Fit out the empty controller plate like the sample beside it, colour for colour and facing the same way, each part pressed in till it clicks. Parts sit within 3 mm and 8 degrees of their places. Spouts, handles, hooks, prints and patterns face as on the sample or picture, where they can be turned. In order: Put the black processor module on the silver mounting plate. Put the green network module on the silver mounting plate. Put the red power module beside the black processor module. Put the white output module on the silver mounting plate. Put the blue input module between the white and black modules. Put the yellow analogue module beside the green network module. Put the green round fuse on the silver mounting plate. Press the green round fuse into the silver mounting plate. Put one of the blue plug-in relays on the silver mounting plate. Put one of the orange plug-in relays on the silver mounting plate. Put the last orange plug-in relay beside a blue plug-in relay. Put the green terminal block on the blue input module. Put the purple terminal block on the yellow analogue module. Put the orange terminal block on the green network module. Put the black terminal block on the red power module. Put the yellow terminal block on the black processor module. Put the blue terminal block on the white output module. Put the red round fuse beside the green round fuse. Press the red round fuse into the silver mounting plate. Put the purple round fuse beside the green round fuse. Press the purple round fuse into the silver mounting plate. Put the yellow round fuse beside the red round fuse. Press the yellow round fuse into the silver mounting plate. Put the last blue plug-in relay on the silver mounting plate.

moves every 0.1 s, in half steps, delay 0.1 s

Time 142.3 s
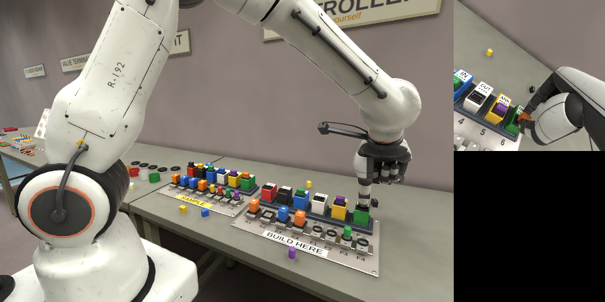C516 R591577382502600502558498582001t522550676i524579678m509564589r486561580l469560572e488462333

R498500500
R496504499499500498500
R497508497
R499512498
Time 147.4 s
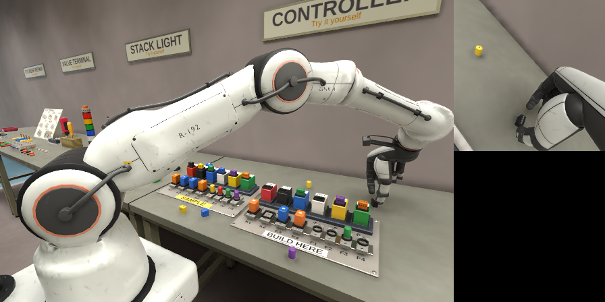C516 R620592413500600500522500597022t521537677i522598678m509562605r486557594l469556584e522502349

R497516497t500506500i500495500
R498512500t499505500i499495500
R498510501t500505500i500495500
R498506500t500506500i500494500
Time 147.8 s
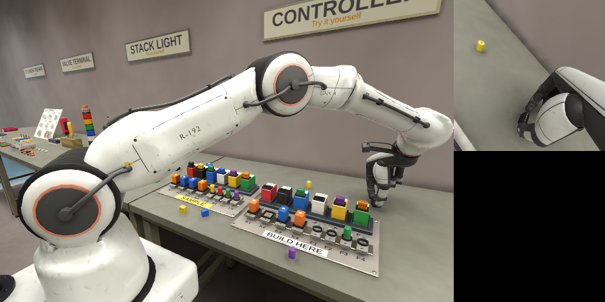C516 R620595413500600500522500598011t521544677i521592678m509562605r486557594l469556584e522503349

Rt500506500i501494500
Rt500506500i501494500
Rt500509497i501490497m500500498r500500499l501500499
R498500500t501519493i502481493m500499495r500500496l501501496
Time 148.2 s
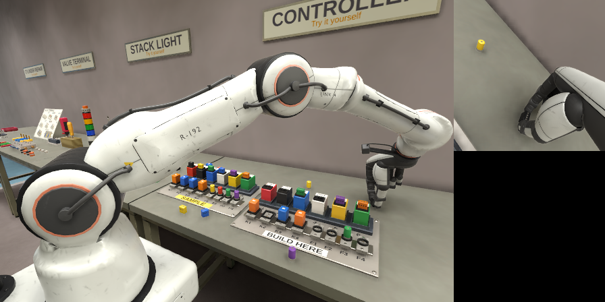C516 R620596413501600500522500598005t522549678i522588679m509562605r486557594l469556584e523504349

Rt502527490i504474490
Rt503527490m500500495r500500496l501501496
R496494499500498500500t503526490i504476491m500500495r500500496l501501497
R485478501500494500500r500500496l500501497
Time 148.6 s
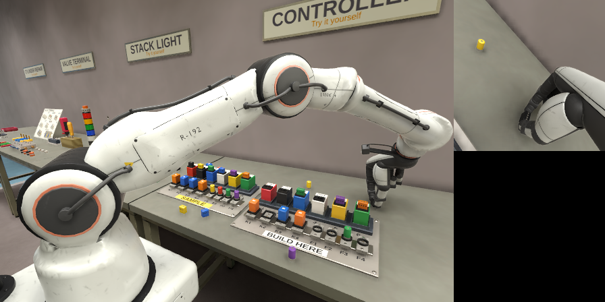C516 R620596413500600500521500598004t521549677i522587678m509562598r486557588l470557579e523504349

R470462503500490500500m500500496r500501496l500501497
R441452506500480500500m500500496r500501496l500501497
R416456507500470500500
R404460508502464500500m500500496r499501496l500501497
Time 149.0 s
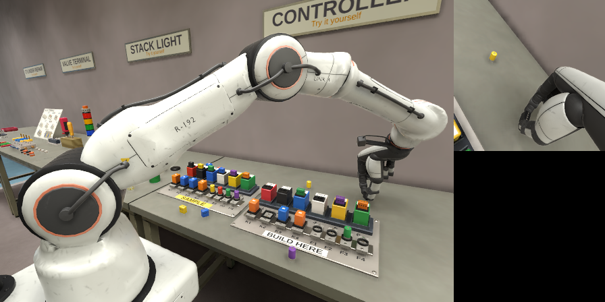C516 R608588414501600500507500600004t521549676i522587678m509562594r486558583l470559575e517493349

R399462509501462502500
R399466509499462504500m500501497r499502498l500500498
R399466509499462504500
R399466509500460502500t503525491m500502498r500502499l500500499
